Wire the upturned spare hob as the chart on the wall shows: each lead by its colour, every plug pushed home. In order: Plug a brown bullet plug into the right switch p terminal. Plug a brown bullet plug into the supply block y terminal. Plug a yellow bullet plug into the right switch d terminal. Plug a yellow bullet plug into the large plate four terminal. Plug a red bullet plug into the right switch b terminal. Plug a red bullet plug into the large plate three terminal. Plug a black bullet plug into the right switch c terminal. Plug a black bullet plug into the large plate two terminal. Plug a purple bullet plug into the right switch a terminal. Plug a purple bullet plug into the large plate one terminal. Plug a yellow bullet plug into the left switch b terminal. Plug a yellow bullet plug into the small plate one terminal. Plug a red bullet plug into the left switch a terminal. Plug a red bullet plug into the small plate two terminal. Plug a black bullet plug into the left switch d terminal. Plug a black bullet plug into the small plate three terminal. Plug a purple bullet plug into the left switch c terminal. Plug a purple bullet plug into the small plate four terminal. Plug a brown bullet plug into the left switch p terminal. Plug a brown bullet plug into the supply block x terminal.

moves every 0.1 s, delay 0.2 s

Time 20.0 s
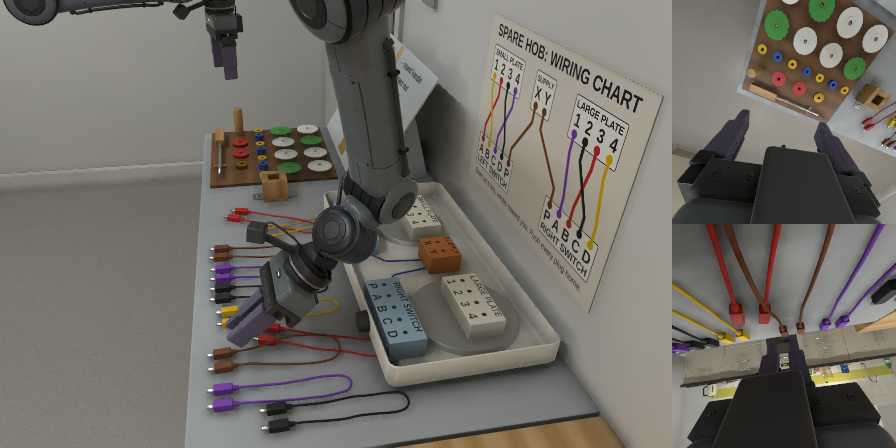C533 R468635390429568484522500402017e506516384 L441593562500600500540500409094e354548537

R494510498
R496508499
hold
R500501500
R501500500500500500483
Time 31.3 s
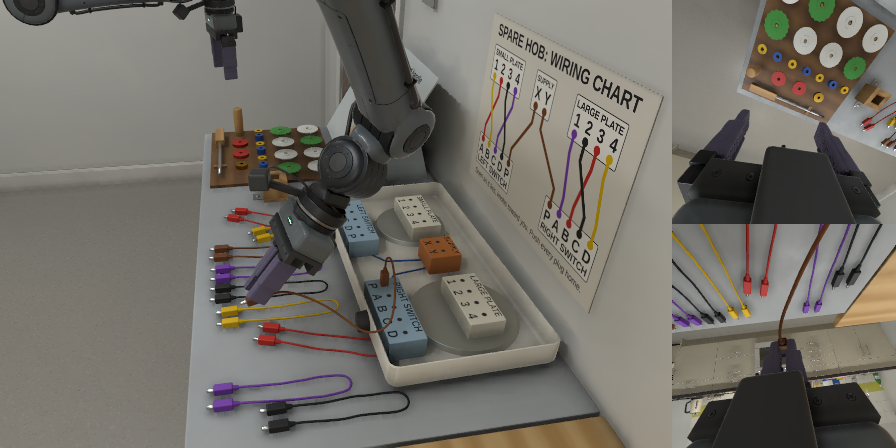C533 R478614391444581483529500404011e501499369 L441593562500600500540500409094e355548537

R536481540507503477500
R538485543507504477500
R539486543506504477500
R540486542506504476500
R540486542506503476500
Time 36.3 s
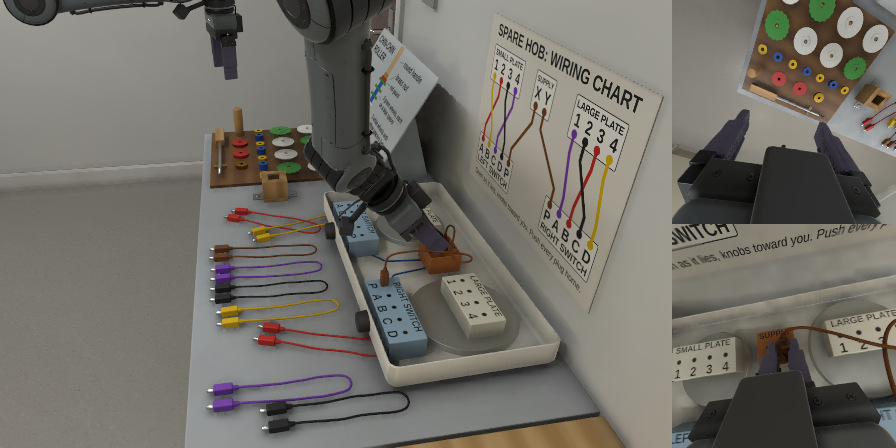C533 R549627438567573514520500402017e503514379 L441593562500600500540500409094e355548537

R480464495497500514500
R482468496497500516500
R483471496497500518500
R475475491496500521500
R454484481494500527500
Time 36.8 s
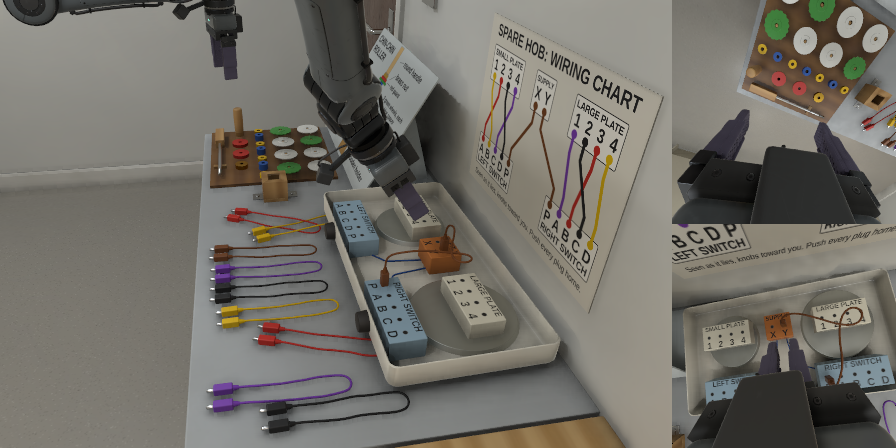C533 R538608436551585511520500402017e498497367 L441593562500600500540500409094e355548537

R437495473493500532500
R431503470492500533500
R430509471492500533500e507502505
R430513472492501534500
R436519473493501534500
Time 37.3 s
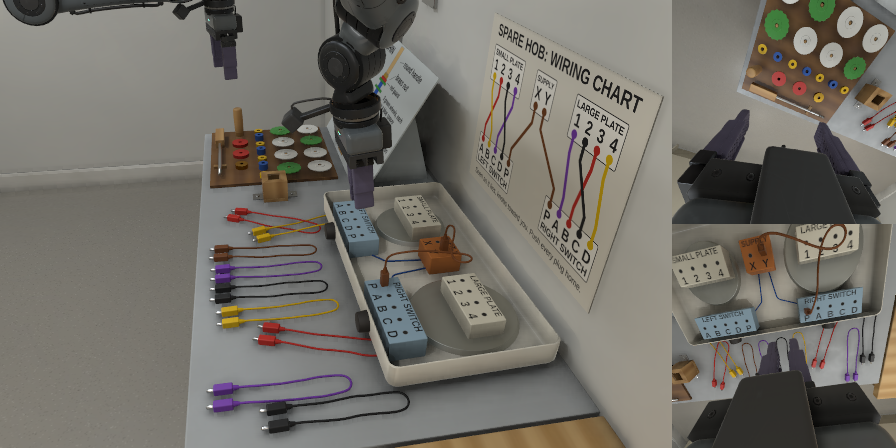C533 R511601425504600501521500402017e496489364 L441593562500600500540500409094e355548537

R444531475493500533500
R455539480493500531500
R467541485494500528500
R478538489495500522500
R484533492497500513500
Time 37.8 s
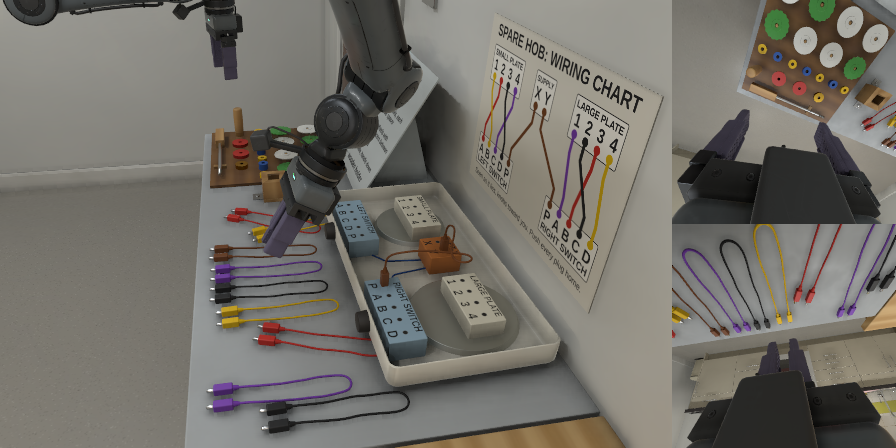C533 R479615412446583489520500402017e504501373 L441593562500600500540500409094e354548537

R488528494499500506500e503522520
R492522494
R496514497
R498507498
hold
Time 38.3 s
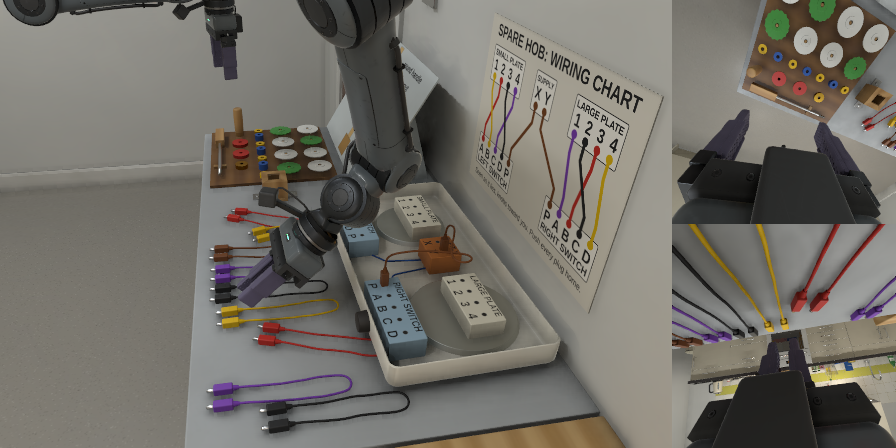C533 R471632407428568486520501402017e508518388 L441593562500600500540500409094e354548537

hold
hold
R495505498
R490510497499499499500
R488512496
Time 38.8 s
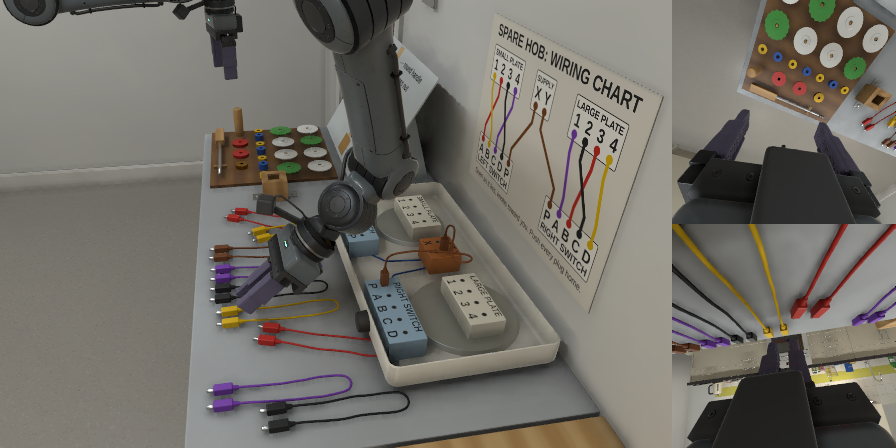C533 R470634407428568485520500402017e508519388 L441593562500600500540500409094e355548537

R491512497
R494510498
R496507499
R499504500
hold
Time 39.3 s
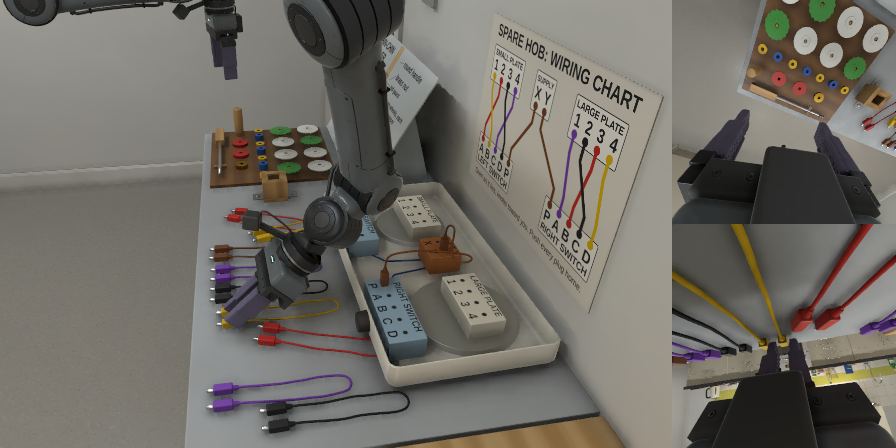C533 R465640405429569484521499402017e506523390 L441593562500600500540500409094e355548537

hold
R500500500500500500483
hold
hold
hold
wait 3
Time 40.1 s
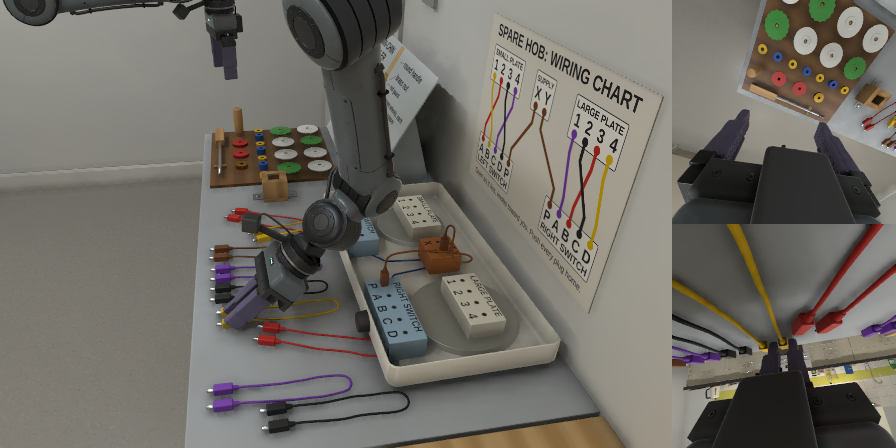C533 R465641405429569484521499402011e506524390 L441593562500600500540500409094e355548537

hold
R501490500501500496500
R503479500502500490500
R507474499504500483500
R510475500505500479500
R515477498506500476500
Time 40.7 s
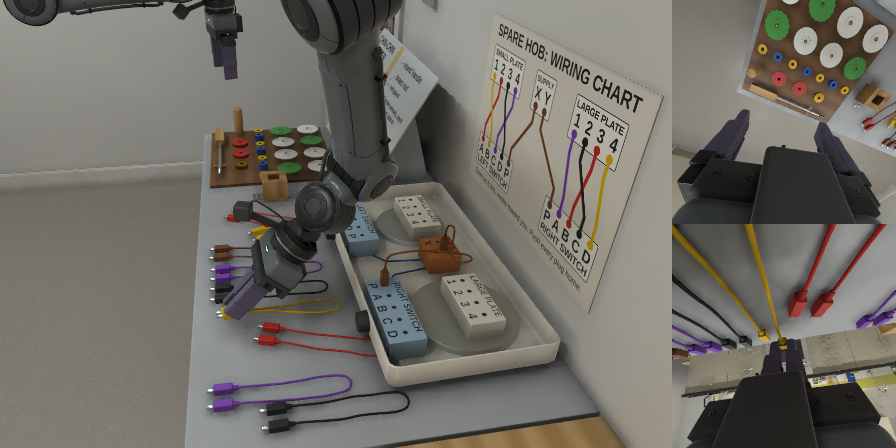C533 R466635405437576485522499402011e505518384 L441593562500600500540500409094e355548537

R520480495506501475500
R526486491506501475500
R531492489506500475500
R533496488505500476500
R533498487505500475500
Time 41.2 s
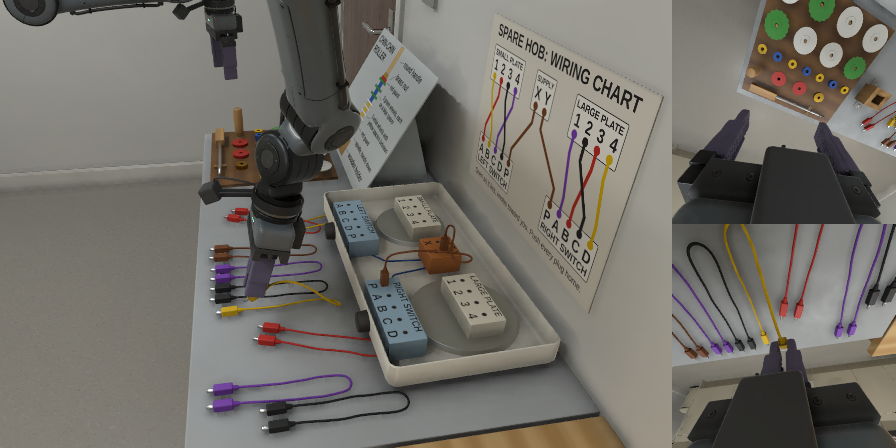C533 R477624403478597495521500402011e494496364 L441593562500600500540500409094e355548537

R533498486506500475500
R533497486506500475500
R534497486505500474500
R534497486505500474500
R534497486505499474500
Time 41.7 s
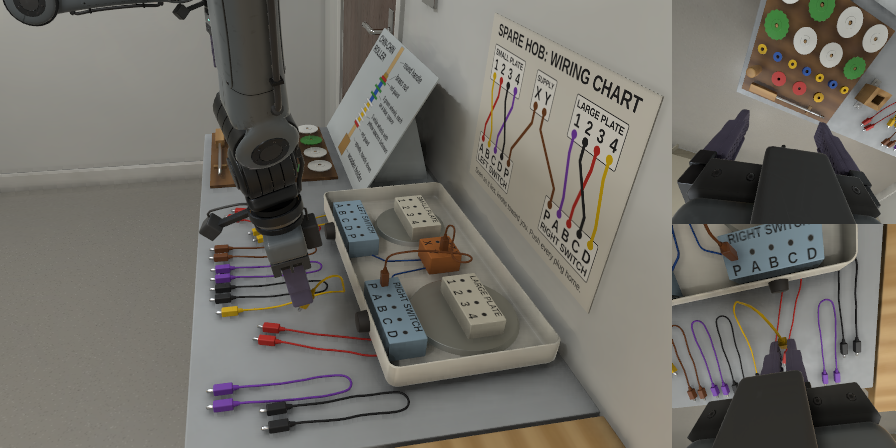C533 R495622396524597505520500402011e486486357 L441593562500600500541500409094e355548537

R534497488505499475500
R535498490504499478500
R536500492503499483500e506524509
R534504494502500490500e508515508
R532506497
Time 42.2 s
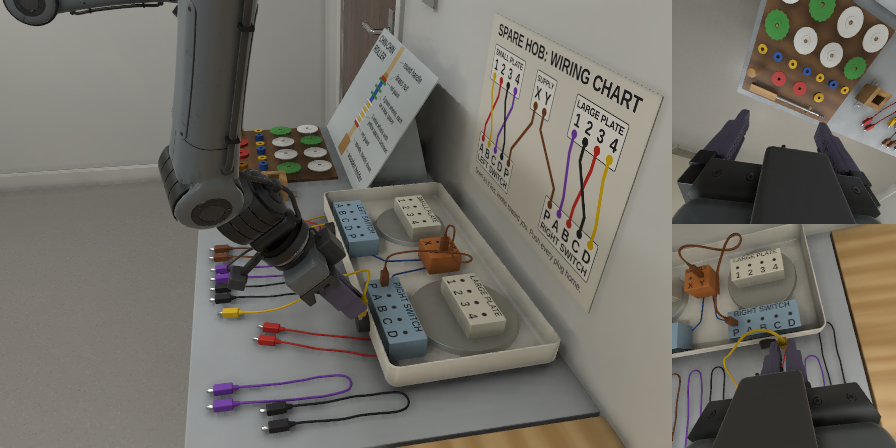C533 R514620389562577513520500402011e486495359 L441593562500600500540500409094e355548537

R524508499
R517508501
R508505502
hold
R500500499
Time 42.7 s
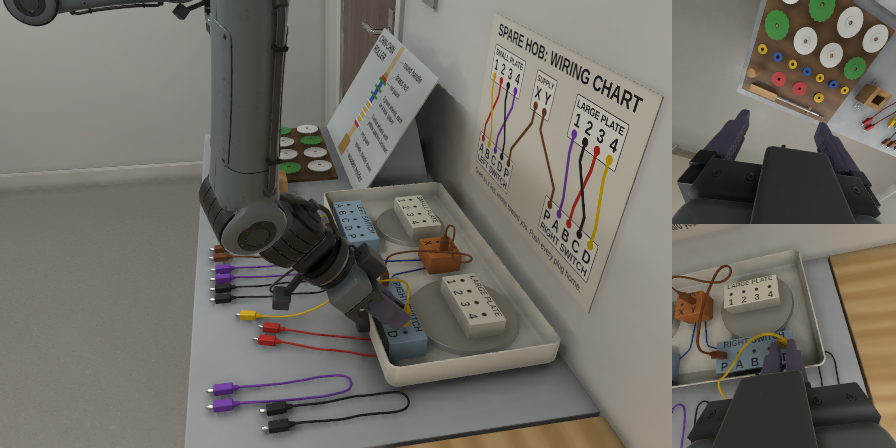C533 R528624388567573514520500402011e489500362 L441593562500600500540500409094e355548537

hold
hold
hold
hold
hold
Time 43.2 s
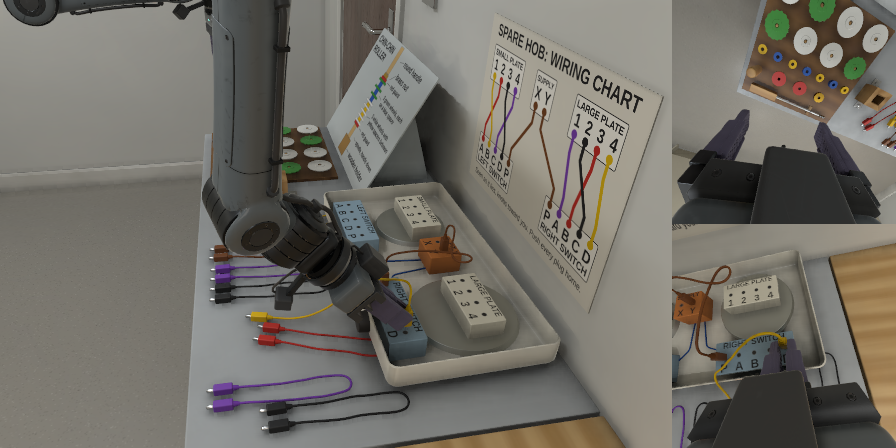C533 R528624388567573514520500402011e489500362 L441593562500600500540500409094e355548537

R500502501
R500504501
R500505501
R500505500
R500505500
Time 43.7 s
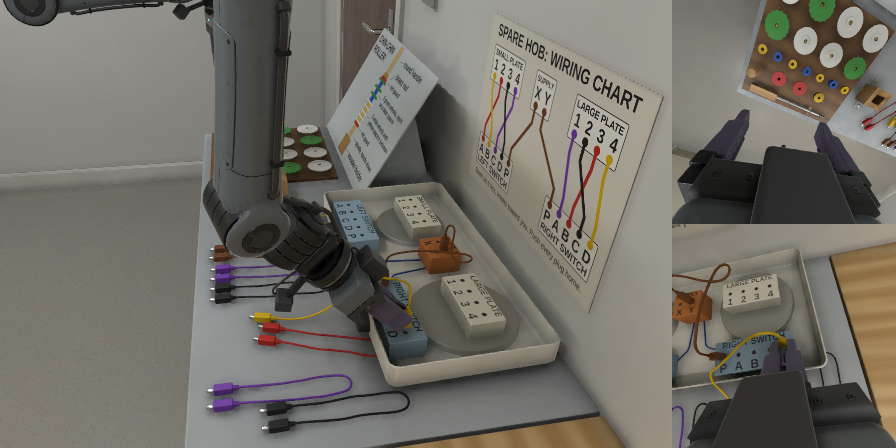C533 R528625388567573514520500402011e490501362 L441593562500600500540500409094e355548537

R500506500
R500506500
R500507500
R500509500
R500509500
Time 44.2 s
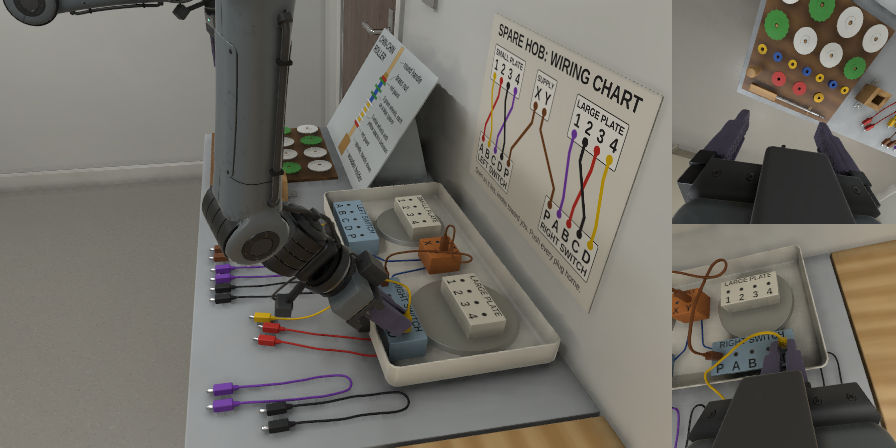C533 R528627388567573514520500402011e490503363 L441593562500600500540500409094e355548537

R500507500
hold
hold
R500503500
R500501500499500502510
R500501500499500501506
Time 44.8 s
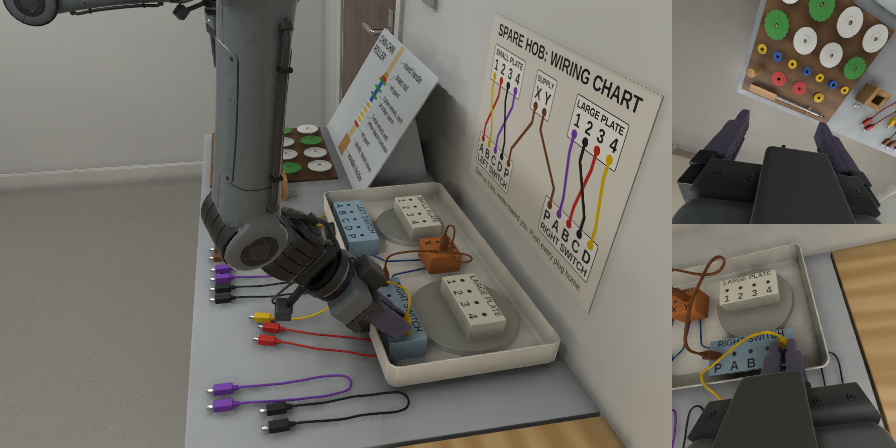C533 R528628388568572514520500402011e490505364 L441593562500600500540500409094e355548537

hold
hold
hold
R501500501
hold
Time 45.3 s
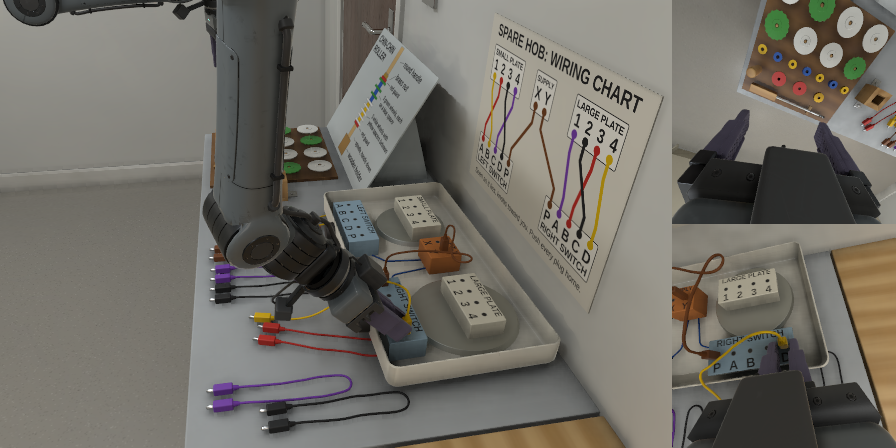C533 R528628388567573513520499402017e490504364 L441593562500600500540500409094e355548537

hold
hold
R493491499
R486483498500500502500
R478481498498502512500
R473483503497505522500
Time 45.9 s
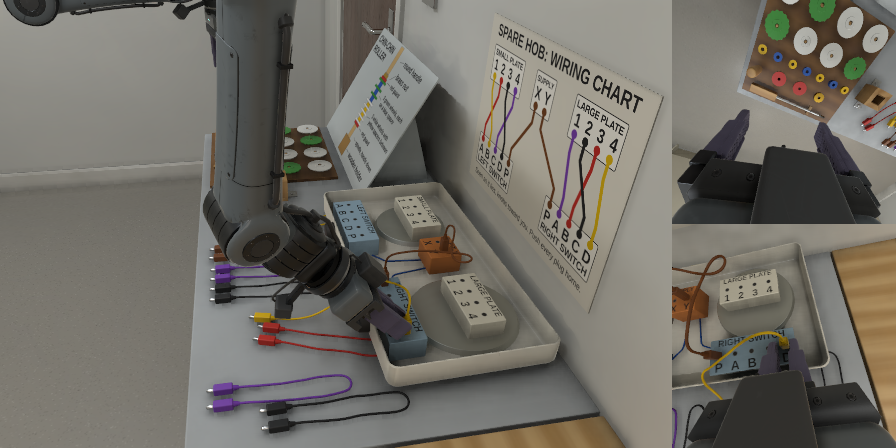C533 R527626388567573513520499402017e490503363 L441593562500600500540500409094e355548537

R470487508497506527500
R467491512497506529500
R467493516497506530500
R467495517497506530500
R466497518498506531500
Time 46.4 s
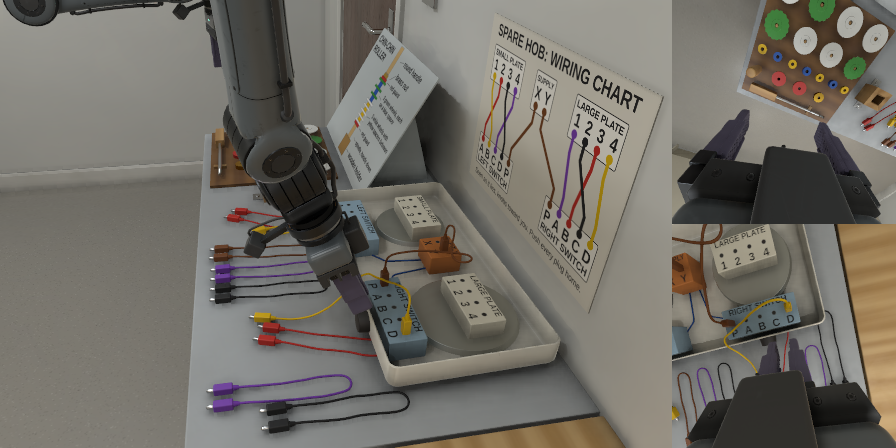C533 R514619390540591506513501401017e484483356 L441593562500600500540500409094e355548537

R465498520499507532500
R466501520499507532500
R467507520499507532500
R471515517500507532500e531538528
R477522514502507532500e533542536
